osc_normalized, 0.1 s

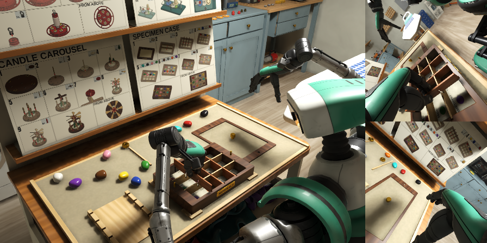R 498 -255 185, 2 1 -100, 100 1 2, 96, tips 15 -12 123, 21 106 124, 4 106 125, -13 107 122, -28 104 102. L 474 171 69, 15 -9 -98, 7 99 -8, 0, tips 15 -39 125, 25 -52 126, 7 -53 125, -10 -43 56, -22 -42 51. Base. Camera -51 763 709, 60 -62 -50, -72 -70 1

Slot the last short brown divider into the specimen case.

[0.000, 0.000, 0.000, 0.000, 0.000, 0.000, -1.00, 0.000, 0.000, 0.000, 0.000, 0.000, 0.000, 0.000, 0.000, 0.000, 0.000, 0.000, 0.000, 0.000, 0.000, 0.000, 0.003, -0.004, -0.002, -0.001, 0.006, -0.002, 1.00, 0.000, 0.000, 0.000, 0.000, 0.000, 0.000, 0.000, 0.000, 0.000, 0.000, 0.000, 0.000, 0.000, 0.000, 0.000, 0.000, 0.000, 0.000]
